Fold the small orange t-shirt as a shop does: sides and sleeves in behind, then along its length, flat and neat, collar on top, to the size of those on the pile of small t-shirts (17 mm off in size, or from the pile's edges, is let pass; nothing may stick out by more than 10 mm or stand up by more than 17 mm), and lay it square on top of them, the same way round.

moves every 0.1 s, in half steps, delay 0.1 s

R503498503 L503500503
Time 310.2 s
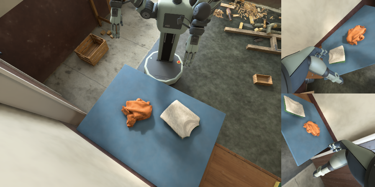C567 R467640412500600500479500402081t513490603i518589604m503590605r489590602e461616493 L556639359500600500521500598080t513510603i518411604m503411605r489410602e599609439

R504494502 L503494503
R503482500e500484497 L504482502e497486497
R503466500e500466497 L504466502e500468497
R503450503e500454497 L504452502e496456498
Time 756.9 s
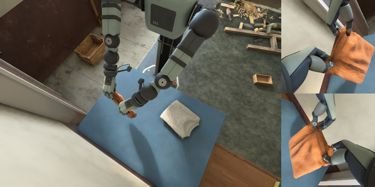C567 R461659316497599487473486405003t516538603i517554606m503552606r490546602e473570402 L477658294487599496594514531001t514466603i517451606m502453605r490458603e553578345

R514496492497514503500 L496496480500516503500
R511496491496514501500e508512488 L495496481500518503500
R512496490497512500500e500514487 L496496483500516503500
R511498491497514500500e500514487 L495496484498516501500
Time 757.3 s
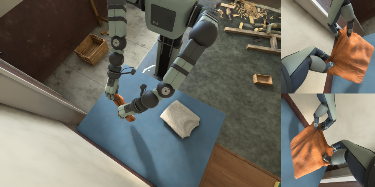C567 R463658314494599485464484408003t516538603i517554606m503552606r490546602e477571400 L477657289485599497597516519001t515466603i517451606m502453605r490458603e553584341

R511498494498514501500e507514487 L494496487498516501500
R509496495498514501500e506514488 L497498490500516503500
R507498497498512501500e504514489 L501498492500516503500
L502498496r500501500
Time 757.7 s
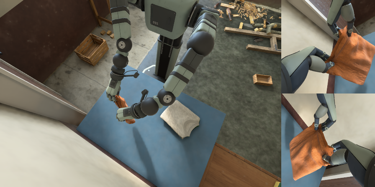C567 R465658312492599485455483412003t516537603i517554606m503552606r490546602e478572398 L476657286483599499598517508001t515465603i517451606m502453605r490459603e553591337

R503498503
hold
hold
hold
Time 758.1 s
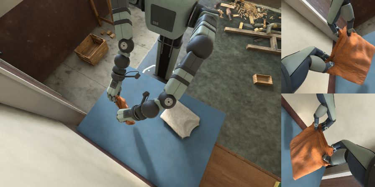C567 R465658311492598485454483413003t515537603i517554606m503552606r490546602e478573398 L476657285483599499598517505001t515465603i517451606m502453605r490459603e554594336

hold
hold
R497500503 L499498506
hold
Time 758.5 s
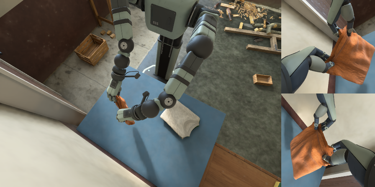C567 R465658311492598485454483413003t515537603i517554606m503552606r490546602e478573398 L476657285483599499598517505001t515465603i517451606m502453605r490459603e554594336

hold
hold
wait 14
R501498504500502500500
hold
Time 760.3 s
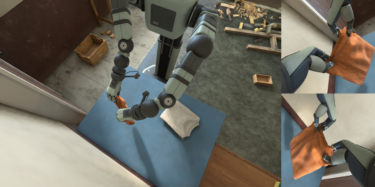C567 R465658311492598485454483413003t515537603i517554606m503552606r490546602e478573398 L476657285483599499598517505001t515465603i517451606m502453605r490459603e553594336

hold
B499503498
B497508494
B494513489
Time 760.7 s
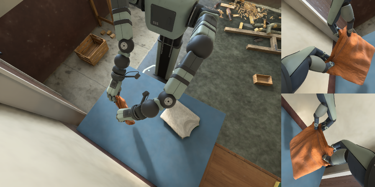C567 R465658311492599485453483413003t515537603i517554606m503552606r490546602e479573398 L476657285483599499598517505001t515465603i517451606m502453605r490459603e554594336

B492518485
B491523482
R503496503 B489528478
B487532474
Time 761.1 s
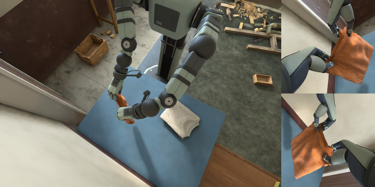C567 R467658314491599485449483415003t515537603i517554606m503552606r490546602e484573399 L477657287483599499599517501001t515465603i517451606m502453605r490459603e557594334

B485536470
B484541467
B483545464
R504498502 B481549461
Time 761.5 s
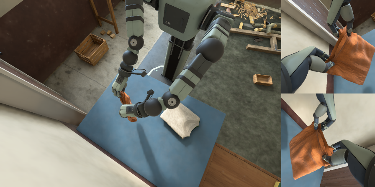C567 R472658318490599486443483420003t515537603i517554606m503552606r490546602e497573402 L479657290483599501598517493001t515465603i517451606m502453605r490459603e563594331

Lm502512494 B480552458
B479556455
B478559453
B477561451
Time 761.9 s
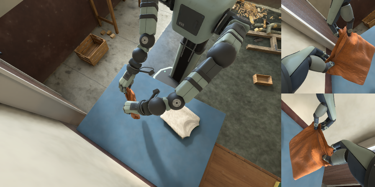C567 R480658323488599487433483427003t515537603i517554606m503552606r490546602e514573403 L484657295483599503597517481001t516465603i517451606m502453605r490459603e572594325

Lm502512494 B476564449
B475567447
B474569445
B474569444
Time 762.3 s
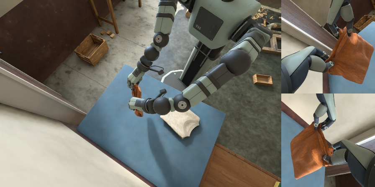C567 R489658327487599489425483436003t515537603i517554606m503552606r490546602e536573402 L490657299484599505594517469000t516465603i517451606m503453605r490459603e582594316

Ri500487496 B474571444
B474571444
Rt500513494 B474571443
Rr500499500 B474572442
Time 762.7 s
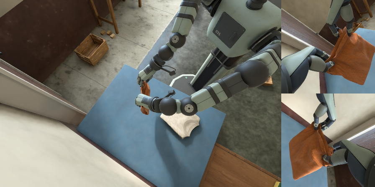C567 R504658331485598492415483451003t515537603i517554606m503552606r490546602e560573397 L499657303485599508586517453000t517465603i517451606m504454605r490459603e592594305

B474571443
B474570444
B475569445
B475568446
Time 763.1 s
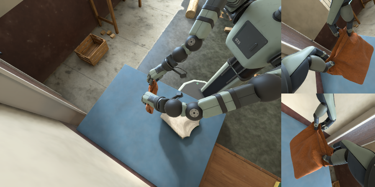C567 R516658332484599494408483466003t514537603i517554606m503552606r490546602e583573388 L507657305486599510577517439000t517465603i517451606m504454605r490459603e599594292

B475566447
Li499526487 B476564449
B477562451
Lt501468480 B479558454
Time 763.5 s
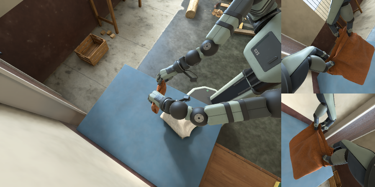C567 R528658331483599497403483480003t514537603i517554606m503552606r490546602e603573376 L515657306488599512567517428000t517465603i517451606m504454605r490459603e604594279

B479554456
B480551458
Lm500512494 B481548461
Lr500501500 B483544465
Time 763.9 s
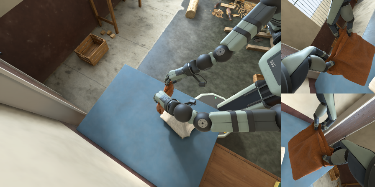C567 R538658329483599499402483493003t514537603i517554606m503552606r490546602e618573365 L522657306490599514557517420000t518464603i517451606m504454605r490459603e607594268

Lt501468479 B485539469
Li498527486 B486535472
B488531475
B490526479
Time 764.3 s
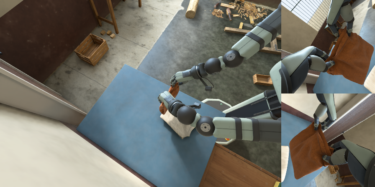C567 R545658327483598501402483502003t514537603i517553606m503552606r490546602e628573355 L527657305491598515549517415000t518464603i518451606m504454605r490460603e607594260

B492521483
Lt500467479 B493516487
B495511490
B497506495
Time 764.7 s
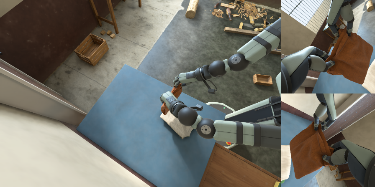C567 R549658325483599502402483507003t514536603i517553606m503552606r490546602e633573349 L530657305492598515545517412000t519464603i518451606m504455605r490460603e608594255

hold
hold
hold
hold
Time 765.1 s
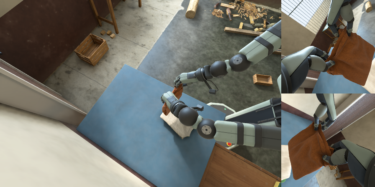C567 R550658325483599502402483508003t514536603i517553606m503552606r490546602e634573348 L530657305492599515544517412000t519464603i518450606m504454605r490460603e608594254

hold
hold
hold
hold
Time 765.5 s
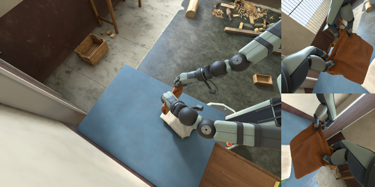C567 R550658325483599502402483508003t514536603i517553606m503552606r490546602e634573348 L530657305492598515544517412000t519464603i518450606m504454605r490460603e608594254

hold
hold
hold
hold
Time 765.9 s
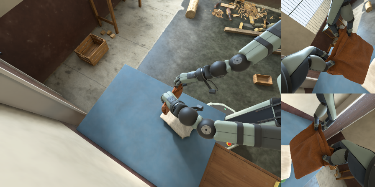C567 R550658325483599502402483508003t514536603i517553606m503552606r490546602e634573348 L530657305492599515544517412000t519464603i518450606m504454605r490460603e608594254

hold
hold
hold
hold
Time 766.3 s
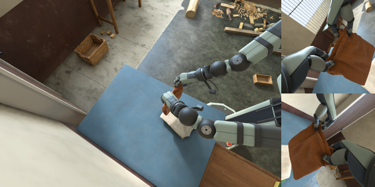C567 R550658325483599502402483508003t514536603i517553606m503552606r490546602e634573348 L530657305492599515544517412000t519464603i518450606m504454605r490460603e608594254

hold
hold
R501504502501500507500 L501504502505500503500
R498510501500500513500e487516503 L498510501512500506500
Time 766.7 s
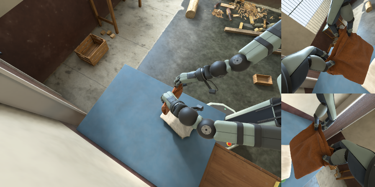C567 R550658325483599502402483508003t514536603i517553606m503552606r490546602e634573348 L530657305492599515544517412000t519464603i518450606m504454605r490460603e608594254

R497518500501500514500e482522507 L496516501513502507500
R496520501501502514500e479526506 L491518502513502507500
R496524501501502517500e478530502 L491520505513502507500i497528486
R494526502501500517500e479532499 L493522503515500506500
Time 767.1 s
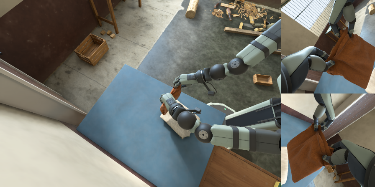C567 R548662325474596503404474508003t514537603i517553606m503552606r490546602e632576348 L528660305488596524542527413000t519464603i518450606m504454605r490460603e606599251

R494526499501500517500e479534499 L494522502515500506500m501512493
R496524501501500517500e479536499 L494522502513500507500r500501500
R497522500501500514500e480536501 L496520501513502507500
R500522500501500514500e481534502 L500520500513502507500
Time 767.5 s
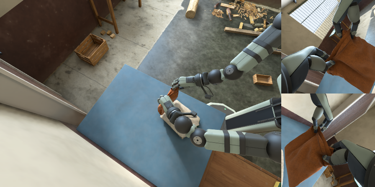C567 R546667325462593503408462508003t514537603i517553606m503552606r490546603e628582348 L526665306484593534541537417000t519464603i518451607m507455605r490460603e605608249

R503518497500500513500e484530503 L503518497512500506500
R506516498500500510500e485528504 L506516498508500504500
R509516498501500507500e487526506 L510514497505500503500
R510514497501500507500e488526504 L512512496505500503500
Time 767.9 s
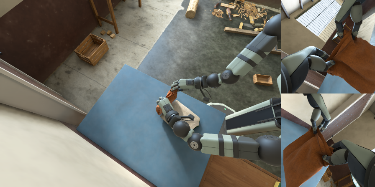C567 R546671324455589504411454508003t514537603i517554606m503552606r490546603e625587349 L525669306481589541539546420000t519464603i518451607m507455605r490461603e604615247

R512512496501500507500e490524503 L513512494505500503500
R512512493499500506500e491522505 L513510494505500503500
R512508493499500506500e491520505 L515506493505500503500
R514506492e491520505 L517506492504500502500
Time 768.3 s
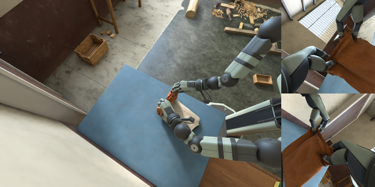C567 R547674323451587504414450508003t514537603i517554606m503552606r490546603e623591350 L526672304478587545537550422000t519464603i518451607m507455605r490461603e604616245

R517504489501500504500e493518503 L518502488
R518504488e493520501 L520502486503500500500
R520504486501500504500 L521502485504500502500
R520502486 L522502482504500502500
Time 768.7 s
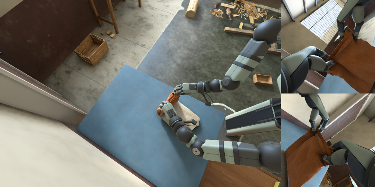C567 R550675321448585505415448507003t514537603i517554606m503552606r490546603e622595350 L529673302478586547537552423000t519464603i518451607m507455605r490461603e605615242

R520504484498500504500 L522502482
R520504484498502504500e495520497 L523504484504500502500
R522508482501500504500e492528499 L521508485
R521510485e492530499 L522510482
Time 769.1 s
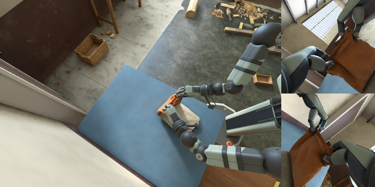C567 R553676317446584504416446508003t514537603i517554606m503552606r490546603e621597349 L533674298477584549537554424000t519464603i518451607m507455605r490461603e606613238

R521514485500500503500e494528492 L522512482501500502500
R522516482e492534493 L525514483
R523516481500500503500e492538496 L523516481503500500500
R520516484501500504500e495536494 L522514482
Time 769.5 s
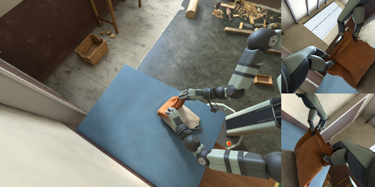C567 R556679314445583505417445508003t514537603i517554606m503552606r490546603e620603348 L536677295476583550536556425000t519464603i518451607m507455605r490461603e607613235

R518512488e497528490 L520512486501502502500
R515510490500500503500 L515508490503500503500
R512504496 L511506494501500502500
hold
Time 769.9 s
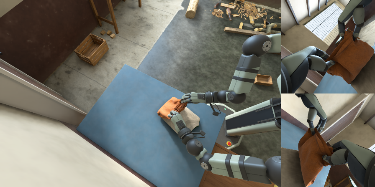C567 R560682310443582505418443507003t514537603i517554606m503552606r490546603e619609347 L540680291475582552535557426000t519464603i518451607m507455605r490461603e608614232

L504498502
hold
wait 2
R503498500
R504500499 L506498501
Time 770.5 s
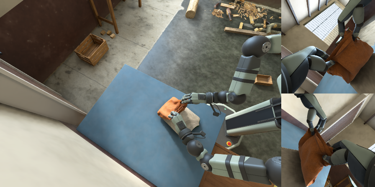C567 R560682310443582505418443507003t514537603i517554606m503552606r490546603e619610346 L540681290475582552535557426000t519464603i518451607m507455605r490461603e608614231

R509504495 L509502495
R514506492 L514506492
R517508489 L517508489
R517510486 L519510485
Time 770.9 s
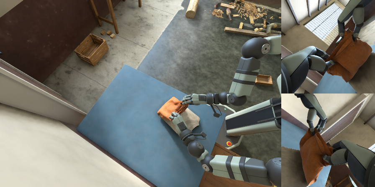C567 R562684308443582505418443507003t514537603i517554606m503552606r490546603e619611345 L542682289475582552535557426000t519464603i518451607m507455605r490461603e608614231

R519512485 L519512482
R520514484 L520514484
R522514482 L520514484
R521514485 L520516484
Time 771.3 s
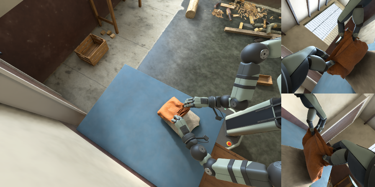C567 R565687305443582505418443507003t514537603i517554606m503552606r490546603e620615342 L545685285475582552535557426000t519464603i518451607m507455605r490461603e609615228

R519514485 L521516485
R518516488 L521516485
R520518486 L519518485
R520520486 L517520486
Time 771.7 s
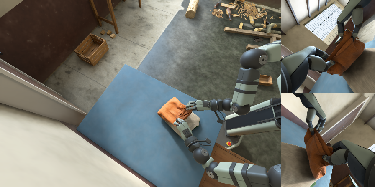C567 R568690302443582505418443507003t514537603i517554606m503552606r490546603e621619338 L549688281475582552535557426000t519464603i518451607m507455605r490461603e610616226

R517520486 L517522486
R517524486 L520524486
R516524487e505532493 L518524488
R516524487e504538502 L518524488
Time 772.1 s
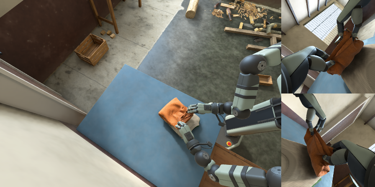C567 R571695298443582505418443507003t514537603i517554606m503552606r490546603e622624334 L552694278475582552535557426000t519464603i518451607m507455605r490461603e610619224

R514522492e503534503 L517522489
R514520492e504528499 L514520492
R512516493e504522499 L511516491
R512510496e502512499 L509510495
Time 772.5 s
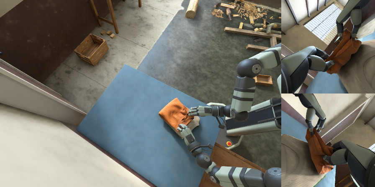C567 R573700296443582505418443508003t514537603i517554606m503552606r490546603e623631334 L554699276475582552535557426000t519464603i518451607m507455605r490461603e611623223

R507502499e500504500 L507504499
hold
hold
hold
R504498502
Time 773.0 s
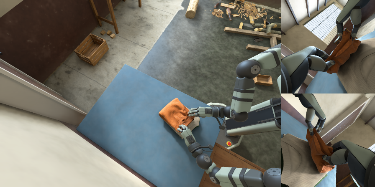C567 R574701295443582505418443508003t514537603i517554606m503552606r490546603e624633334 L555700275475582552535557426000t519464603i518451607m507455605r490461603e611624223

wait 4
R506500501500500497500 L504500499497500500500
R508500501501500494500e496500511 L506502498495500497500
R510502500499500493500e496502514 L509504498492500496500
R509506498498500491500e496502514 L509506498492500496500
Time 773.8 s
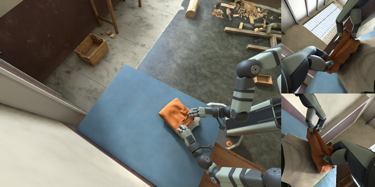C567 R574701295445583505417444507003t514537603i517554606m503552606r490546603e624633335 L555700274476583550536556425000t519464603i518451607m507455605r490461603e611623223

R509508495498500491500e498502510 L509506495492500496500
R509508495498500491500e498502510 L509506495492500496500
R507508497498500491500e499504511 L511506494492500496500
R509506498499500493500e498504510 L509506495492500496500
